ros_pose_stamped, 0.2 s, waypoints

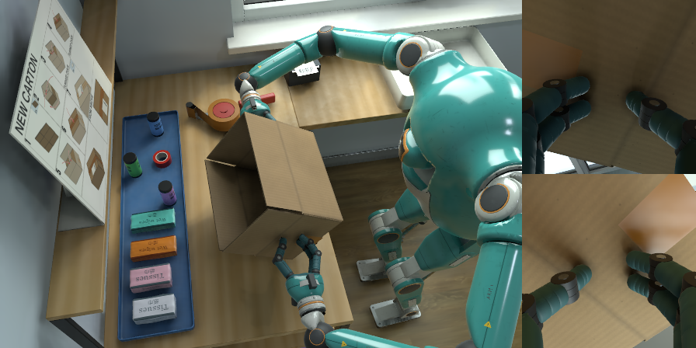R 513 -171 171, -6 100 -5, -99 -5 10, 30, tips 0 -24 145, 12 23 146, -12 24 147. L 502 149 167, 4 -100 0, 94 4 33, 31, tips 0 24 145, 12 -25 147, -12 -24 146. Base. Camera 647 628 1144, -9 -58 -81, -98 18 -2
right_pose: {position: {x: 0.5134, y: -0.1711, z: 0.1711}, orientation: {x: -0.502, y: 0.522, z: 0.525, w: 0.447}}
right_gripper: {position: 0.0302}
right_thumb: {thumb_x: 0.0000, thumb_y: -0.0240, thumb_z: 0.1452}
right_index: {index_x: 0.0115, index_y: 0.0228, index_z: 0.1465}
right_middle: {middle_x: -0.0115, middle_y: 0.0238, middle_z: 0.1467}
left_pose: {position: {x: 0.5017, y: 0.1493, z: 0.1668}, orientation: {x: 0.569, y: 0.421, z: -0.397, w: 0.583}}
left_gripper: {position: 0.0306}
left_thumb: {thumb_x: 0.0000, thumb_y: 0.0236, thumb_z: 0.1450}
left_index: {index_x: 0.0115, index_y: -0.0248, index_z: 0.1468}
left_middle: {middle_x: -0.0115, middle_y: -0.0236, middle_z: 0.1465}
base: {forward: 0.0000, left: 0.0000, turn_left: 0.000}

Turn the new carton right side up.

right_pose: {position: {x: 0.5097, y: -0.1679, z: 0.1671}, orientation: {x: -0.541, y: 0.484, z: 0.480, w: 0.493}}
right_gripper: {position: 0.0322}
right_thumb: {thumb_x: 0.0000, thumb_y: -0.0237, thumb_z: 0.1458}
right_index: {index_x: 0.0115, index_y: 0.0231, index_z: 0.1469}
right_middle: {middle_x: -0.0115, middle_y: 0.0268, middle_z: 0.1487}
left_pose: {position: {x: 0.5009, y: 0.1440, z: 0.1648}, orientation: {x: 0.602, y: 0.371, z: -0.347, w: 0.616}}
left_gripper: {position: 0.0311}
left_thumb: {thumb_x: 0.0000, thumb_y: 0.0236, thumb_z: 0.1449}
left_index: {index_x: 0.0115, index_y: -0.0268, index_z: 0.1477}
left_middle: {middle_x: -0.0115, middle_y: -0.0217, middle_z: 0.1475}
base: {forward: 0.0001, left: 0.0001, turn_left: 0.000}
